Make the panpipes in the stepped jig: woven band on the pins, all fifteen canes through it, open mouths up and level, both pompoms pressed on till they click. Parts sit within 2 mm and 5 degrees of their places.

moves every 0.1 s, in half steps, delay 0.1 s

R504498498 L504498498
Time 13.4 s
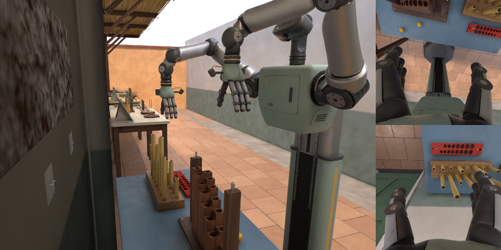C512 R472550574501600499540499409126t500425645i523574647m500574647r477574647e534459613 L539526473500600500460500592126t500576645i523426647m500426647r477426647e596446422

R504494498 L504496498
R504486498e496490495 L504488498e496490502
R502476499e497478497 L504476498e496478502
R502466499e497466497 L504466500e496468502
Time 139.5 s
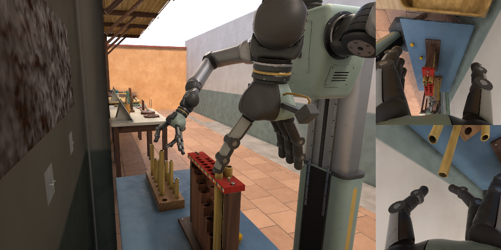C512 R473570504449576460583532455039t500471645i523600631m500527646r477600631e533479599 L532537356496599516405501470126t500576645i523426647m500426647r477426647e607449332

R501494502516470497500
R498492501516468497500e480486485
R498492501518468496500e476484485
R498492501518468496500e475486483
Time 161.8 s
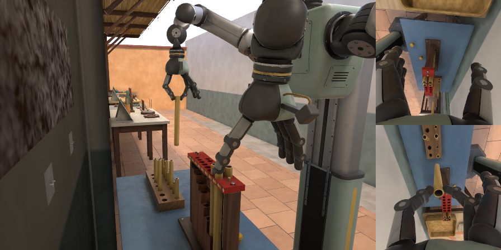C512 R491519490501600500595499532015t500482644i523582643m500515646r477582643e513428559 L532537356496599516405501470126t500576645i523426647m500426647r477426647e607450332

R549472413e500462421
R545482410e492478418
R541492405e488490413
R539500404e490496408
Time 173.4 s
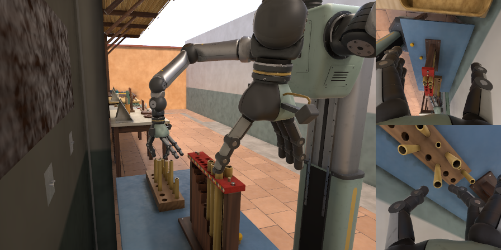C512 R468588515501600499591499459038t500471645i523602629m500527647r477602629e504473565 L532537356496599516405501470126t500576645i523426647m500426647r477426647e607449332

hold
R503510503t500503500m500496500
R502524505501502502500t500507500m500493500
R502530505t500510500m500490500
R502528504t500506500m500496500
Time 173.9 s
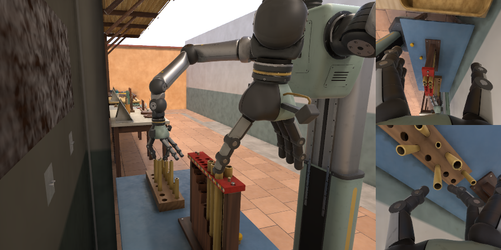C512 R468592515501600499591499458030t500475645i523602629m500522647r477602629e503475564 L532537356496599516405501470126t500576645i523426647m500426647r477426647e607449332

R503516501t500504499i500498502m500494498r500498502
Rt500501500i500501500m500498500r500501500
Rt500504500m500496500
hold
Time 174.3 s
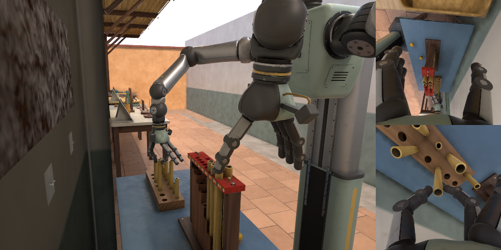C512 R468595515500600499591499458019t500480645i523602629m500517646r477602630e503476563 L532537356496599516405501470126t500576645i523426647m500426647r477426647e607449332

Rt500500501m500499500
Rt500502499i500499501m500495498r500499500
R501488502t500504498i500496503m500492497r500496503
R501472502i500494505r500494505
R503446501t500506498i500493505m500492497r500495504
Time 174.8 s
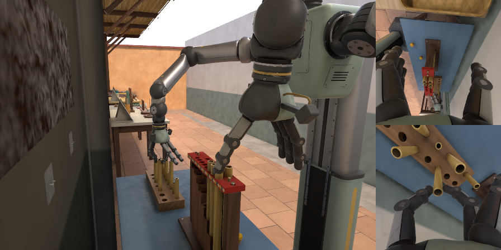C512 R468594515500600499591499458017t500481645i523600631m500515646r477598633e503476564 L532537356496599516405501469126t500576645i523426647m500426647r477426647e607449332

R504424498i500494505m500492498
R508410492i500493505r500499501
R516408486i500493504r500499500e507454512
R528414474i500497502e504456505
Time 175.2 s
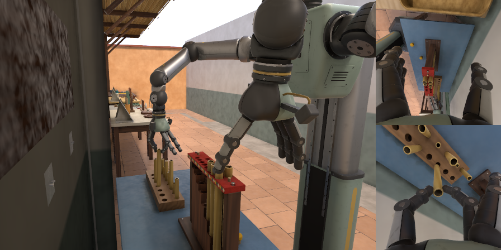C512 R469579515500600499591500458015t500482645i523593637m500515646r477592638e505469568 L532537356496599516405501470126t500576645i523426647m500426647r477426647e607449332

R538424463i500497502e501466497
R545428454i500496502r500495503e498468490
R551428451i500497502r500493504e496464480
R552426449e494458476
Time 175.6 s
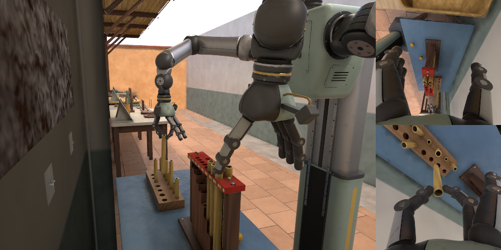C512 R476562507500600499591500458015t500482645i523587641m500515647r477590639e506461569 L532537356496599516405501469126t500576645i523426647m500426647r477426647e607450332

R552426449499498498500i500498501r500496502e496448471
R553426446i500499500r500497502e497440464
R554426448e501432458
R554426448i500498501e504436459
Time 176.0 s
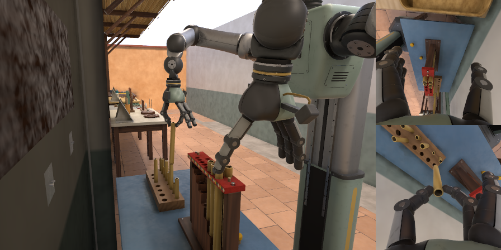C512 R487546496500600499591500458015t500482645i523584642m500515647r477584642e506449564 L532537356496599516405501470126t500576645i523426647m500426647r477426647e607450332

R552426449e507436457
R552428449e511434456
R552428449e511442456
R553436446e508456455
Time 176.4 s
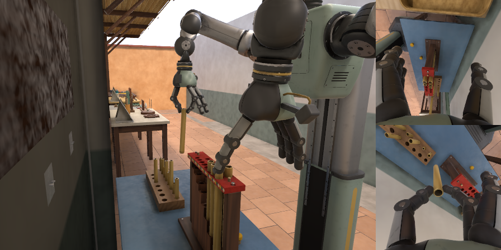C512 R499530484500600499591500458015t500482645i523583643m500515647r477582643e508434555 L532537356496599516405501470126t500576645i523426647m500426647r477426647e607449332

R552446440e504464446
R548468431e496476432
R543486420e492486418
R539498411e490494408
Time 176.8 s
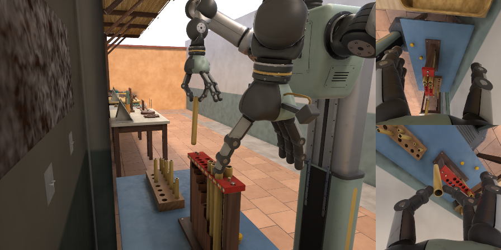C512 R510519471500600500591500458015t500482645i523582643m500515647r477582643e510426543 L532537356495599516405501470126t500576645i523426647m500426647r477426647e607449332

R535502406e494496402
R535504406e498500402
R535504406e505504402
R533502411e512504407
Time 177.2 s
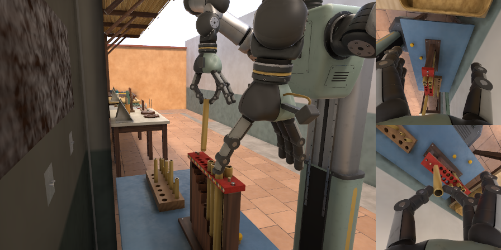C512 R518519450500600500591500458015t500482645i523582643m500515647r477582643e509424522 L532537355496599516405501470126t500576645i523426647m500426647r477426647e607450332

R529500417
R526500430
R520500447
R514500468
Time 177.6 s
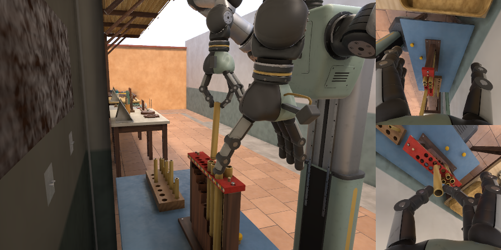C512 R524520432500600500591500458015t500482645i523582643m500515647r477582643e512425503 L532537355495599516405501469126t500576645i523426647m500426647r477426647e607450332

R506498484
R503498497
hold
hold
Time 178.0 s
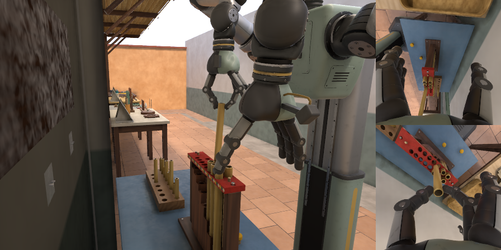C512 R526520426500600500591500458015t500482645i523582643m500515647r477582643e514426498 L532537355495599516405501470126t500576645i523426647m500426647r477426647e607450332

hold
hold
hold
hold
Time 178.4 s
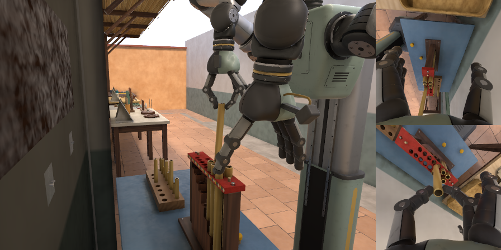C512 R526520426500600500591500458015t500482644i523582643m500515647r477582643e514426498 L532537355496599517405501470126t500576645i523426647m500426647r477426647e607450332

R502500505
hold
R502498505
hold
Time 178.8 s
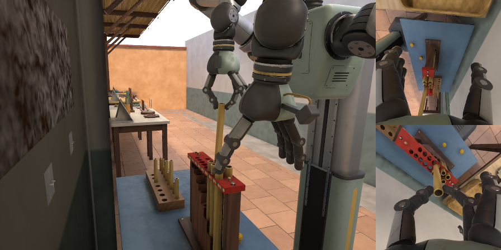C512 R526520426500600500591500458015t500482645i523582643m500515647r477582643e514426498 L532537355496599517405501469126t500576645i523426647m500426647r477426647e607450332

hold
R502504499499500498500
R500512496498500495500
R500516496498502495500
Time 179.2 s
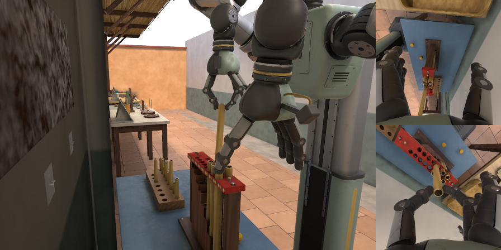C512 R526521426501600499591498458015t500482645i523582643m500515647r477582643e513426498 L532537355495599516405501470126t500576645i523426647m500426647r477426647e607450332

R498512496496502495500
R499506498
hold
R503498503
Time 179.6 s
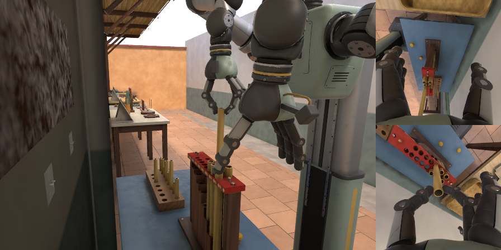C512 R525524425504600497590495458015t500482645i523582643m500515647r477582643e511429499 L532537355496599516405501470126t500576645i523426647m500426647r477426647e607450332

hold
hold
hold
R502502504
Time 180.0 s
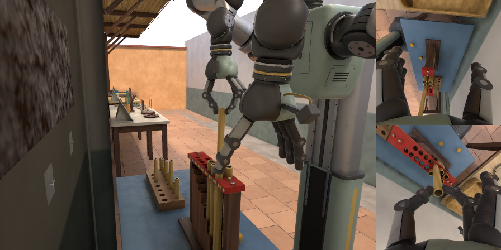C512 R526524425504600497590495458015t500482645i523582643m500515647r477582643e511429499 L532537355495599517405501469126t500576645i523426647m500426647r477426647e607450332

R502506504500498500500
R503508503
R503510501
R502514504
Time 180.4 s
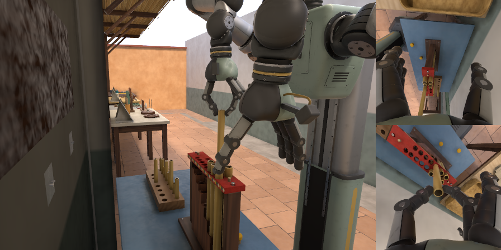C512 R526525425504600497591495458015t500482644i523582643m500515647r477582643e511430498 L532537355496599516405501470126t500576645i523426647m500426647r477426647e607450332

R502518504
R502530504
R502546504e494522485
R502564504
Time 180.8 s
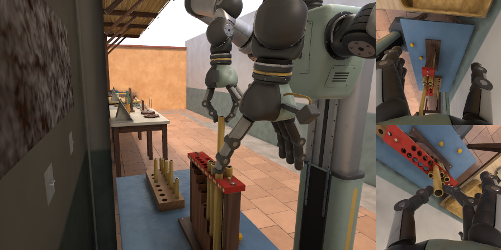C512 R526531425505600497591495458015t500482645i523582643m500515647r477582643e510433497 L532537355495599516405501470126t500576645i523426647m500426647r477426647e607450332

R501576502
R501580502
R501576502
R502562504
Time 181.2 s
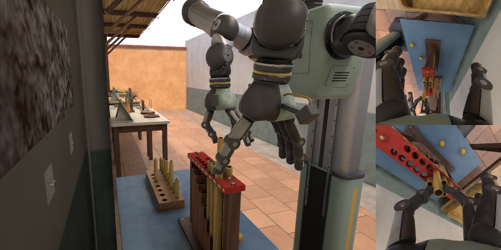C512 R526548424505600498591495459015t500482644i523582643m500515647r477582643e508442493 L532537355496599516405501469126t500576645i523426647m500426647r477426647e607449332

R502546504
R502532504
R503522503
R502510504
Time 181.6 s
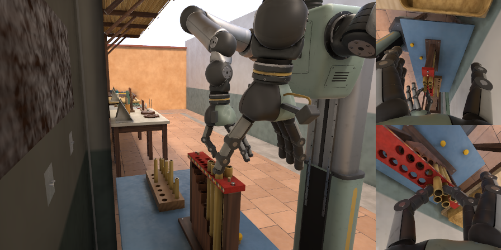C512 R526557425505600497591495459015t500482644i523582643m500515647r477582643e506449491 L532537355495599516405501470126t500576645i523426647m500426647r477426647e607449332

R502502504e501500497
Re503496497
hold
hold
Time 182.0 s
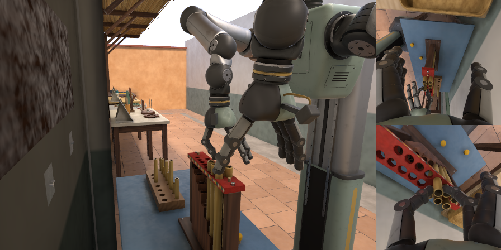C512 R526558425504600497591495459015t500482644i523582643m500515647r477582643e506449490 L532537355496599517405501470126t500576645i523426647m500426647r477426647e607449332

R502498504499500498500
R502502504
R502508504
R502512504
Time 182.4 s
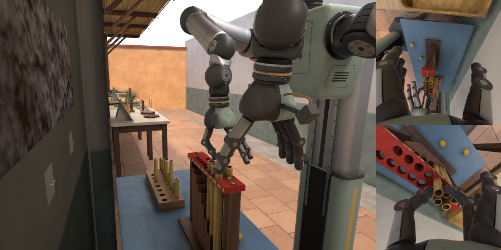C512 R526559425505600497591494459015t500482644i523582643m500515647r477582643e506450491 L532537355496599516405501470126t500576645i523426647m500426647r477426647e607449332

R502518504
R502520504
R501512502t500504499m500492497r500500499
R501504502
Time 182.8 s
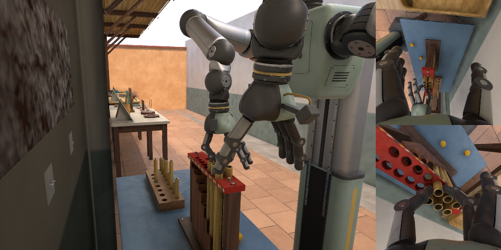C512 R526563425505600497591494459015t500482644i523582643m500515647r477582643e506452490 L532537355496599516405501470126t500576645i523426647m500426647r477426647e607449332

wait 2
R502498504t500503499m500494498
R501496502t500501500m500498500
R501496502t500499500m500501500
R502494504
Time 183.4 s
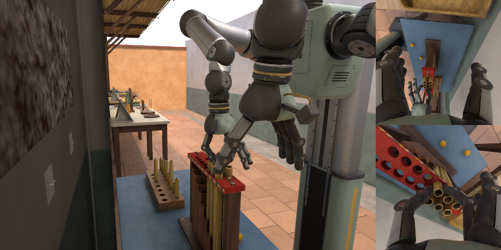C512 R526563425505600497591494459015t500482645i523582643m500515647r477582643e506453490 L532537355495599517405501469126t500576645i523426647m500426647r477426647e607449332

R502484504t500499500m500501500
R502472504t500499500
R501458506t500497500m500503500
R498450514500496500500t500493500i500507496m500508500r500506497
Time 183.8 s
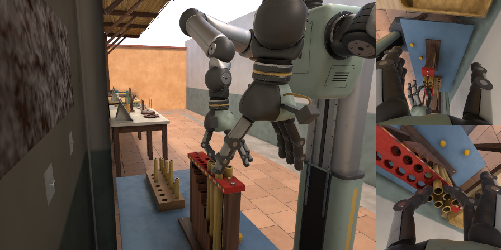C512 R526560425505600497591494459018t500480645i523582643m500516647r477582643e506451491 L532537355496599517405501470126t500576645i523426647m500426647r477426647e607449332

R490464533500490500500t500492500i500513492m500510500r500511494e499468527
R479484551501484502500i500513491r500512493
R470496570501478502500i500512491r500512492
R464500586501472502500i500509493r500510492
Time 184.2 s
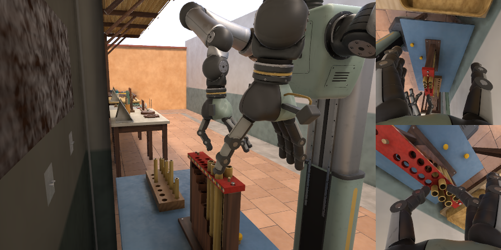C512 R523553431505600498594495465034t500474645i523593637m500525647r477591638e505444498 L532537355495599517405501470126t500576645i523426647m500426647r477426647e607449332

R461500594499470503500r500507494
R460498597499468503500i500503497r500505496e492480580
R461498596501468502500i500501499e497480578
R461498594501468502500i500501499e500484579
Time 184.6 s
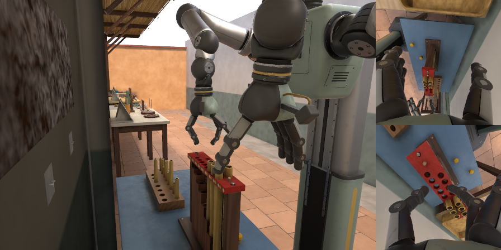C512 R514553450504600498599496487037t500472645i523601630m500526647r477601630e502441515 L532537356496599517405501470126t500576645i523426647m500426647r477426647e607450332

R460500597501470502500e502488580
R460500597502470504500e505494581
R458502597502468504500e503514591
R460506597501470502500e502534600
